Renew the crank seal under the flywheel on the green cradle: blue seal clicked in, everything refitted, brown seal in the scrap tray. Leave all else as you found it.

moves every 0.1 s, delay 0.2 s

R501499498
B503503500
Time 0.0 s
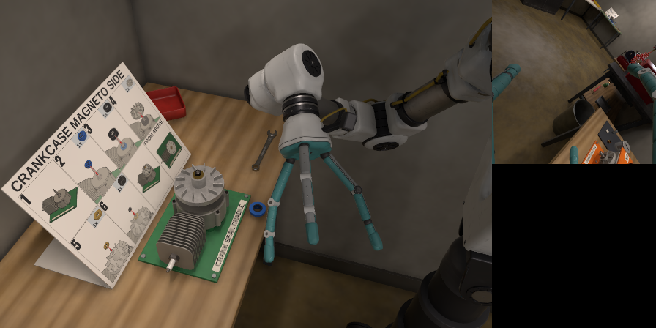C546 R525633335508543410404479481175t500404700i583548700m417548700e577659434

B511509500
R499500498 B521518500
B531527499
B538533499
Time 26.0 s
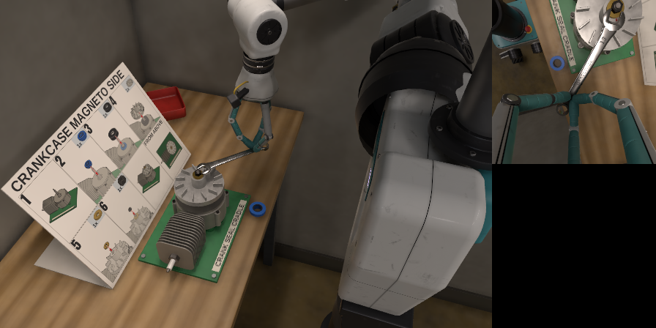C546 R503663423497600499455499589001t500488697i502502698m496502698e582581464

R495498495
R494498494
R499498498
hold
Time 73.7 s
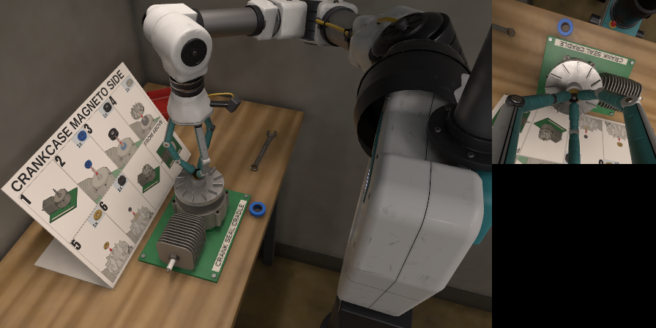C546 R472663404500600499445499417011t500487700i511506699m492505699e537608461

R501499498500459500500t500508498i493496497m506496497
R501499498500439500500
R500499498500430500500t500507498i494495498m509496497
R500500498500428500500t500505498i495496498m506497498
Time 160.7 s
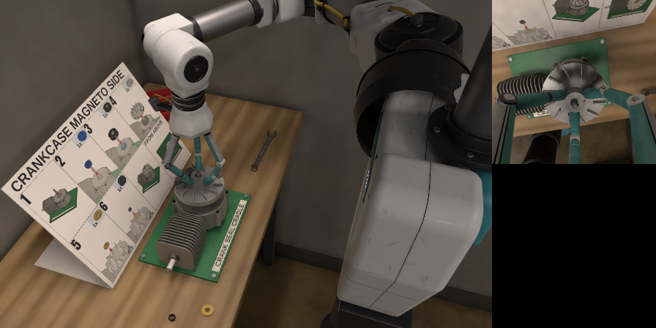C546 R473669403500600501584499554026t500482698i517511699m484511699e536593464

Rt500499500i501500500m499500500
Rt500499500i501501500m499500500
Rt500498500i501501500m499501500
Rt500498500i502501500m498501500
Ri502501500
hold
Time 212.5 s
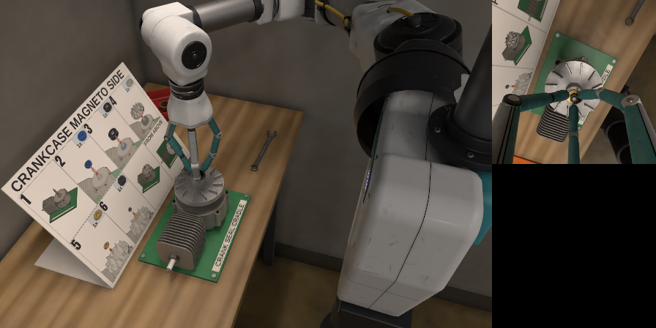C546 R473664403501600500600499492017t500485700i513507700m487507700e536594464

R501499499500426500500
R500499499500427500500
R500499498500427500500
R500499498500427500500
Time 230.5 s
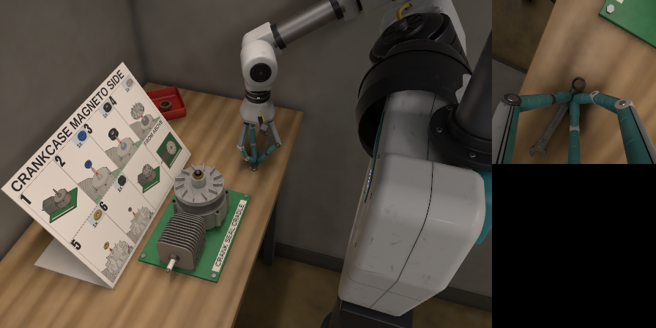C546 R505701450499600499406499535001t500489697i503503699m496503699e581584464

R501456499
R501445499
R500437498
R500433498
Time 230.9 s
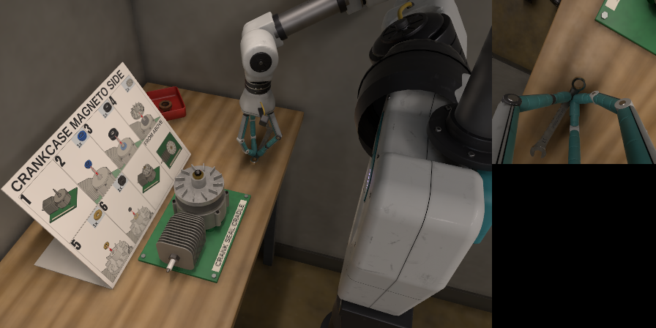C546 R505691450499600500406499535001t500489697i503503699m496503699e586579463

R498432497501501500500
R491436496500505499500
R483444494500511499500
R478459493500524499500
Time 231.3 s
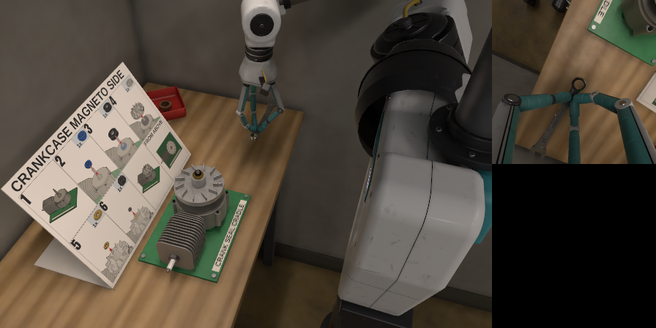C546 R504668450498600500407498536001t500489697i503503699m496503699e591575461

R478474493500536499500
R479484493500544500500
R479489493500547500500
R476493492500548500500
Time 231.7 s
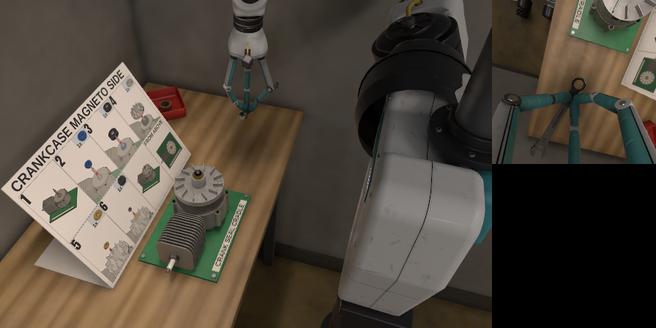C546 R497655448499600500422500562001t500489697i503503699m496503699e584578464

R474495492500548499500
R472497491500548499500
R471498491500548500500e470507505
R470498491500549500500e469506504
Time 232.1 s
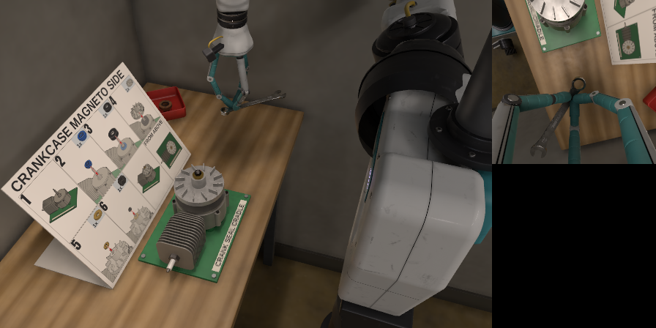C546 R489653446500600500467500595001t500489697i503503699m496503699e573583466

R470498491500549500500e469504503
R471499490501548500500
R471498491501548500500
R471498490501548500500
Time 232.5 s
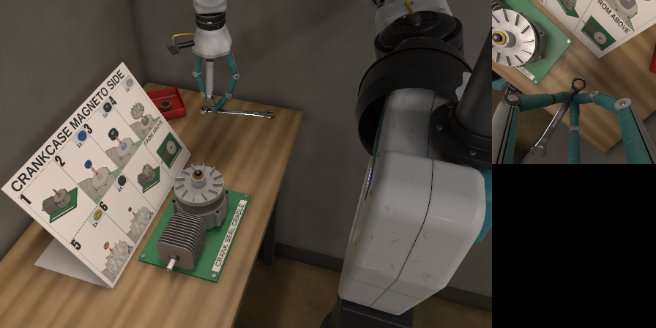C546 R478653444500600499525501597001t500489697i503503699m496503699e562585467

R471498491500549500500
R475499492500548500500
R479502493500546499500
R481510493500536500500
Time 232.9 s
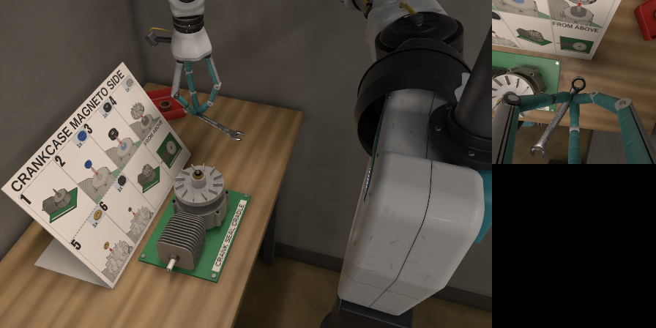C546 R467653441501600500578500562001t500489697i503503699m496503699e551588467

R483518494500524500500
R488523495
R494522497
R499515498
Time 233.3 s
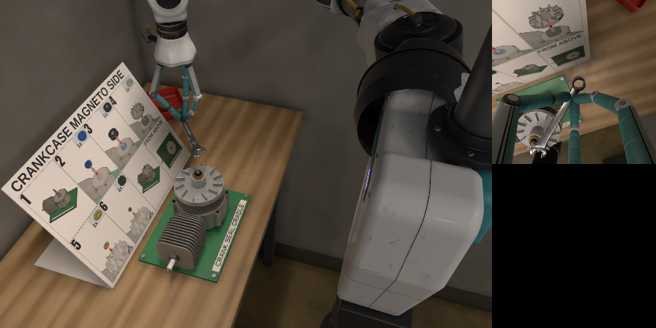C546 R461657439501600499594499534001t500489697i503503699m496503699e544591466

R501507498
hold
hold
hold
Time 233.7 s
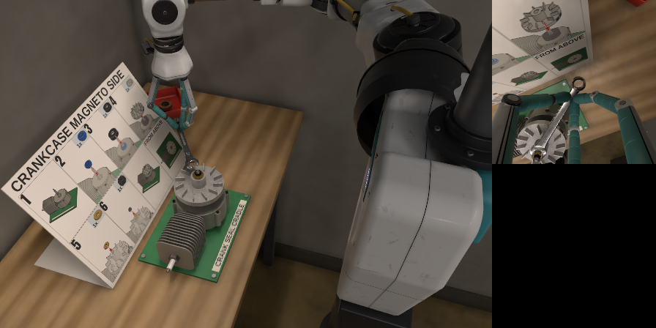C546 R460663439501600499595500532001t500489697i503503699m496503699e544592466

R501499497
R501500496
R502500494
R502500493499499499500
R503500493
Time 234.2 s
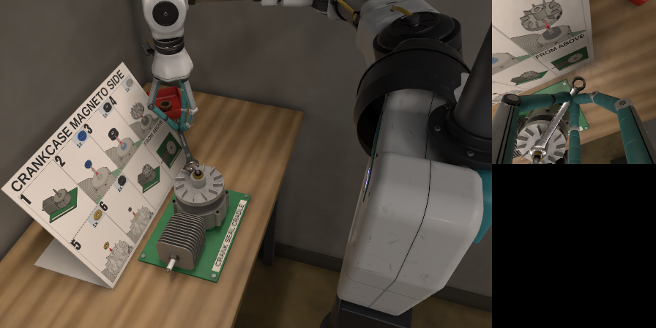C546 R460663438501600499595500532001t500489697i503503699m496503699e544592466

R503500494
R504499494
R504499493
R504499493
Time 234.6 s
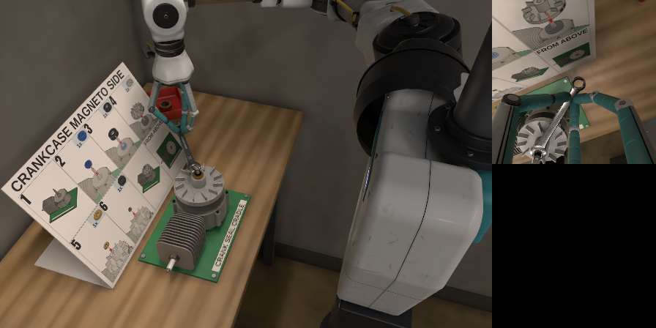C546 R461663436502600499594499533001t500489697i503503699m496503699e544593466

R504499493
R504499494
R504498494
R503498495
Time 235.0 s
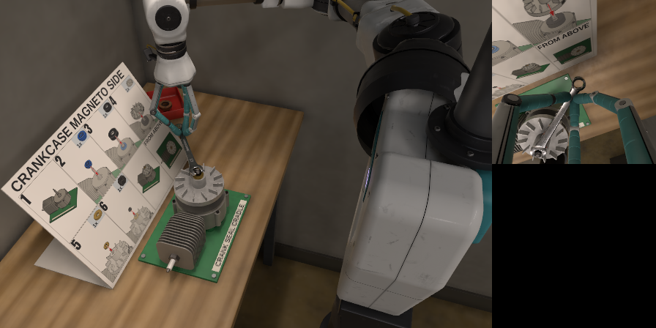C546 R463664434502600499594499533001t500489697i503503699m496503699e545593466

R502498496
hold
hold
R504500498500502500500
R507501499500505500500
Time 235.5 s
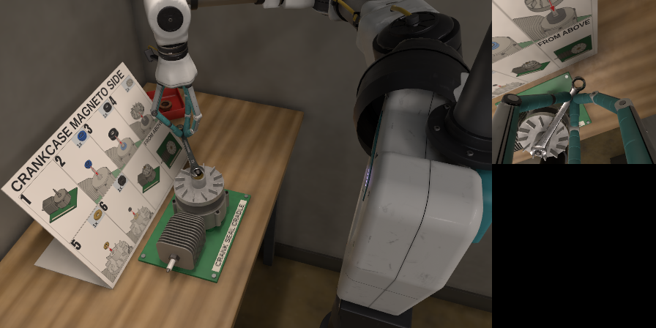C546 R463664434501600499594499533001t500489697i503503699m496503699e545593466

R511501499500508500500
R514499500500511500500
R516499500500512500500
R517499499500512500500
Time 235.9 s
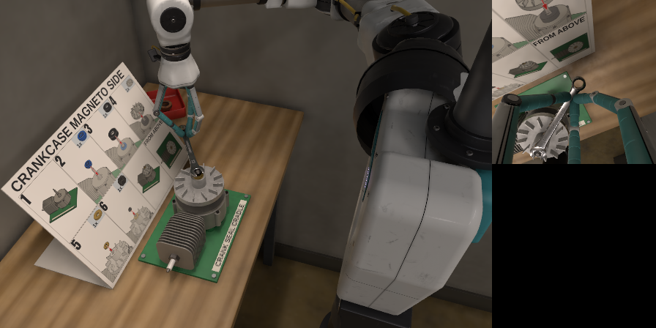C546 R465664434501600499596499526001t500488697i503503699m496503699e548592466

R518499499500512500500t500532485
R518499498500512499500
R519500497500513499500
R519500496500513499500
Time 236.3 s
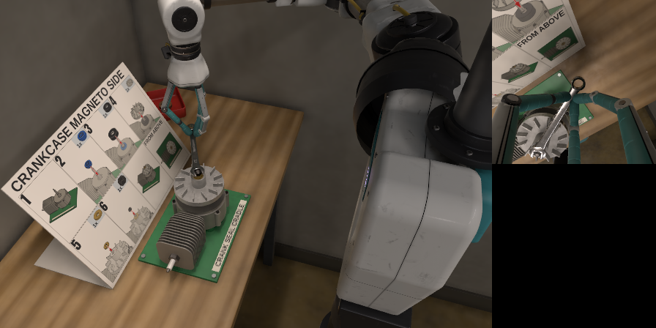C546 R470664435500600499599500512001t500488697i503502699m496502699e553591467

R520500496500513499500
R520499495500512499500
R520499494499512499500
R520500493499512499500
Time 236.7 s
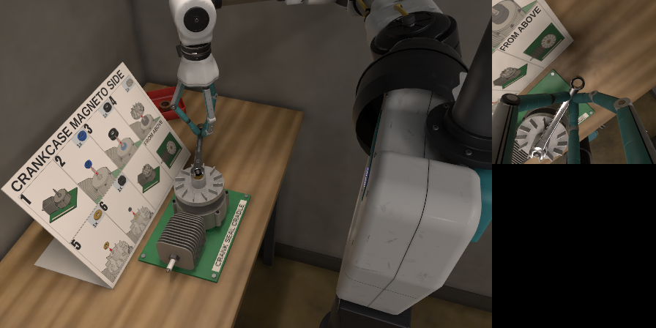C546 R475664435500600499600500497001t500487697i503501699m497501699e559589467

R519500493499511499500
R517499492500510498500
R513499493
R509499494500503498500
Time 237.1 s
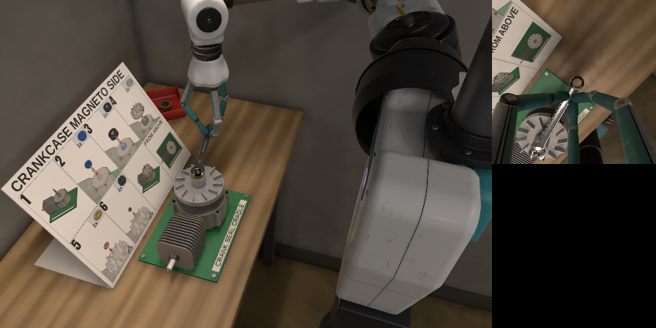C546 R480664435499600498598501483001t500486697i503500699m497500699e564588467

hold
hold
hold
R507499495
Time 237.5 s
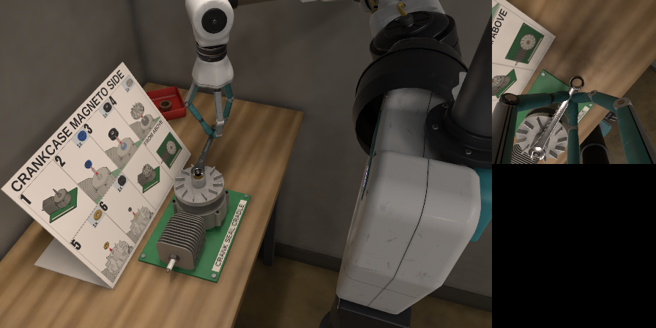C546 R481664434499600499598501478001t500486697i503500699m497501699e564588467

R508499494499501498500
hold
hold
hold
hold
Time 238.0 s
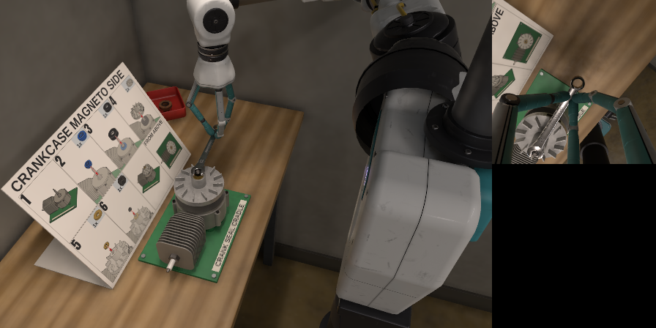C546 R483664434500600498597499477001t500487697i502502699m496501699e565587467

R499499496500499500500
hold
hold
R504499495500501500500
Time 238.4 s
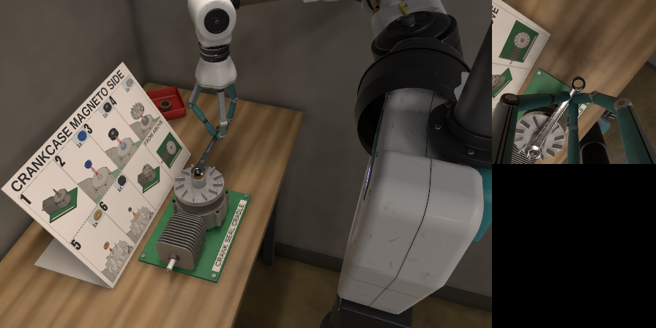C546 R483665434501600498597499476001t500487697i503502699m496501699e565588467

R507499493500503500500
R509498492500504500500
R509498492500505500500
R507498493
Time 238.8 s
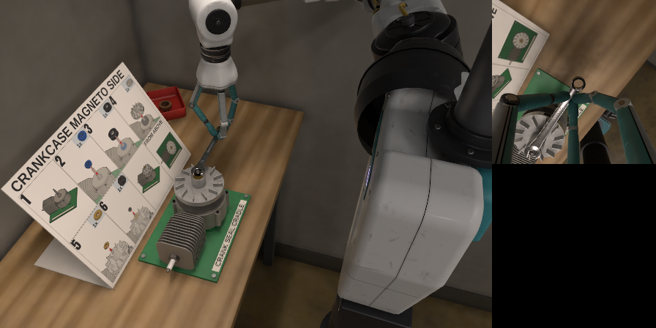C546 R484665433500600499597499474001t500487697i502502699m496501699e566587467

hold
hold
hold
hold
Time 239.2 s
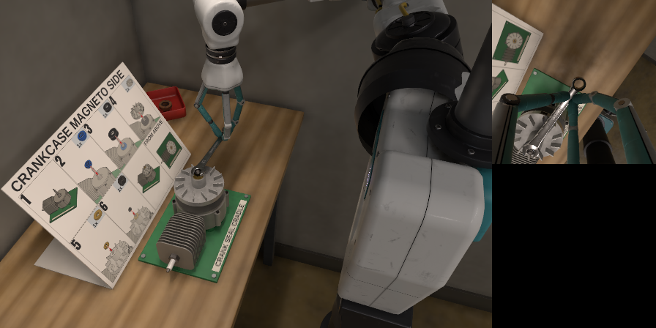C546 R486665433500600499595499470001t500487697i502502699m496501699e567586467

R503499494499501500500
R506499492499503500500
R508499491499504500500
R509498491500504500500
R506498492
